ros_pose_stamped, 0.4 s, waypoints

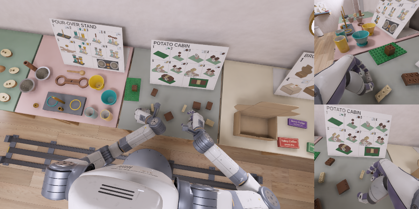R 403 -199 936, 15 44 -89, 95 -32 0, 40, tips 15 9 124, 15 84 125, 6 44 74, -10 40 66, -22 39 59. L 442 52 836, 49 -1 -87, -2 -100 0, 17, tips 15 -24 125, 15 -70 126, 6 -43 74, -10 -40 66, -21 -39 60. Base. Camera 198 -68 1904, 26 4 -96, 15 -99 0
right_pose: {position: {x: 0.4034, y: -0.1994, z: 0.9359}, orientation: {x: -0.790, y: -0.565, z: -0.193, w: 0.139}}
right_gripper: {position: 0.0401}
right_thumb: {thumb_x: 0.0154, thumb_y: 0.0089, thumb_z: 0.1240}
right_index: {index_x: 0.0148, index_y: 0.0844, index_z: 0.1251}
right_middle: {middle_x: 0.0062, middle_y: 0.0436, middle_z: 0.0743}
right_ring: {ring_x: -0.0102, ring_y: 0.0402, ring_z: 0.0662}
right_little: {little_x: -0.0216, little_y: 0.0395, little_z: 0.0590}
left_pose: {position: {x: 0.4417, y: 0.0519, z: 0.8360}, orientation: {x: 0.967, y: -0.010, z: 0.253, w: 0.003}}
left_gripper: {position: 0.0174}
left_thumb: {thumb_x: 0.0148, thumb_y: -0.0240, thumb_z: 0.1249}
left_index: {index_x: 0.0151, index_y: -0.0695, index_z: 0.1256}
left_middle: {middle_x: 0.0063, middle_y: -0.0435, middle_z: 0.0744}
left_ring: {ring_x: -0.0101, ring_y: -0.0403, ring_z: 0.0663}
left_little: {little_x: -0.0214, little_y: -0.0388, little_z: 0.0600}
base: {forward: 0.0000, left: 0.0000, turn_left: 0.000}

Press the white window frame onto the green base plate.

right_pose: {position: {x: 0.4041, y: -0.1992, z: 0.9347}, orientation: {x: -0.790, y: -0.565, z: -0.193, w: 0.139}}
right_gripper: {position: 0.0400}
right_thumb: {thumb_x: 0.0153, thumb_y: 0.0091, thumb_z: 0.1240}
right_index: {index_x: 0.0155, index_y: 0.0846, index_z: 0.1251}
right_middle: {middle_x: 0.0062, middle_y: 0.0433, middle_z: 0.0728}
right_ring: {ring_x: -0.0102, ring_y: 0.0403, ring_z: 0.0655}
right_little: {little_x: -0.0210, little_y: 0.0396, little_z: 0.0586}
left_pose: {position: {x: 0.4417, y: 0.0519, z: 0.8380}, orientation: {x: 0.968, y: -0.010, z: 0.252, w: 0.003}}
left_gripper: {position: 0.0001}
left_thumb: {thumb_x: 0.0154, thumb_y: -0.0362, thumb_z: 0.1218}
left_index: {index_x: 0.0165, index_y: -0.0574, index_z: 0.1228}
left_middle: {middle_x: 0.0063, middle_y: -0.0435, middle_z: 0.0719}
left_ring: {ring_x: -0.0101, ring_y: -0.0403, ring_z: 0.0638}
left_little: {little_x: -0.0209, little_y: -0.0393, little_z: 0.0575}
base: {forward: 0.0000, left: 0.0003, turn_left: 0.000}
